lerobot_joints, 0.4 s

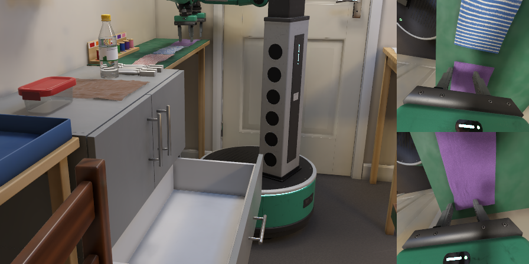R joints 20 17 -22 78 23 -91 82, 580 -267 832, 0 0 -100, 91 41 0, 50. L joints 42 3 -78 71 42 -82 2, 496 -80 832, -1 0 -100, 91 42 -1, 50. Torso joints 847. Base. Camera -1031 1769 1127, 58 -75 -32, -79 -62 0
{"right_j1.pos": 20.2, "right_j2.pos": 17.5, "right_j3.pos": -21.9, "right_j4.pos": 77.9, "right_j5.pos": 22.8, "right_j6.pos": -91.2, "right_j7.pos": 82.1, "right_grip.pos": 45, "left_j1.pos": 41.7, "left_j2.pos": 2.8, "left_j3.pos": -78.2, "left_j4.pos": 71.1, "left_j5.pos": 42.0, "left_j6.pos": -82.0, "left_j7.pos": 1.5, "left_grip.pos": 46, "t1.pos": 847.2, "forward.pos": 0.0, "left.pos": 0.0, "turn_left.pos": 0.0}

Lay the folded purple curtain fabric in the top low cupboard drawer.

{"right_j1.pos": 19.9, "right_j2.pos": 17.3, "right_j3.pos": -22.3, "right_j4.pos": 76.7, "right_j5.pos": 22.2, "right_j6.pos": -89.6, "right_j7.pos": 81.6, "right_grip.pos": 45, "left_j1.pos": 41.0, "left_j2.pos": 2.4, "left_j3.pos": -78.4, "left_j4.pos": 69.6, "left_j5.pos": 41.4, "left_j6.pos": -80.4, "left_j7.pos": 1.1, "left_grip.pos": 46, "t1.pos": 847.2, "forward.pos": 0.0, "left.pos": 0.0, "turn_left.pos": 0.0}
